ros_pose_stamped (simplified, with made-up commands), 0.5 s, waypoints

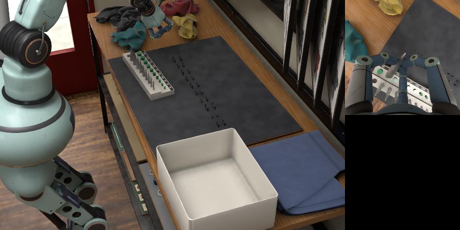R 509 296 148, 44 28 -85, 12 -96 -26, 5, tips 0 -20 133, 7 3 132, -4 4 133. Base. Camera -42 -1422 1151, 25 74 -62, 94 -34 -3
pose: {position: {x: 0.5091, y: 0.2964, z: 0.1484}, orientation: {x: -0.962, y: -0.026, z: -0.233, w: 0.141}}
gripper: {position: 0.0055}
thumb: {thumb_x: 0.0000, thumb_y: -0.0195, thumb_z: 0.1326}
index: {index_x: 0.0066, index_y: 0.0033, index_z: 0.1323}
middle: {middle_x: -0.0037, middle_y: 0.0039, middle_z: 0.1326}
base: {forward: 0.0000, left: 0.0000, turn_left: 0.000}

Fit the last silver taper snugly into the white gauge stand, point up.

pose: {position: {x: 0.4370, y: 0.3172, z: 0.1664}, orientation: {x: -0.882, y: 0.026, z: -0.468, w: 0.054}}
gripper: {position: 0.0077}
thumb: {thumb_x: 0.0000, thumb_y: -0.0032, thumb_z: 0.1214}
index: {index_x: -0.0129, index_y: -0.0074, index_z: 0.1129}
middle: {middle_x: 0.0154, middle_y: -0.0092, middle_z: 0.1123}
base: {forward: 0.0000, left: 0.0002, turn_left: 0.000}
